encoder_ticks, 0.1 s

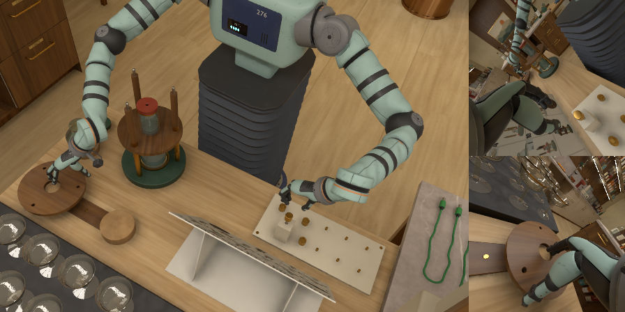R joints 59 35 -67 58 54 -79 113, 619 -271 69, 0 1 -100, 74 -67 0, 81, tips 13 -10 103, 18 88 105, 4 90 106. L joints 26 66 -13 93 138 -106 -36, 421 356 231, 0 0 -100, -5 100 0, 31, tips 11 -18 104, 18 -61 105, 4 -61 105. Torso joints 310. Base. Camera 1005 438 1115, -56 -26 -79, -51 85 8
2720,2446,1288,2709,2665,1148,3333,81,13,-10,103,18,88,105,4,90,106,2348,2802,1898,3101,3614,846,1640,31,11,-18,104,18,-61,105,4,-61,105,310,0,0,2048

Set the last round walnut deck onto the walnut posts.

2711,2426,1281,2674,2645,1179,3325,81,13,-10,103,18,89,105,4,90,105,2347,2801,1898,3101,3613,846,1639,30,11,-18,104,17,-61,105,4,-62,105,310,0,0,2048
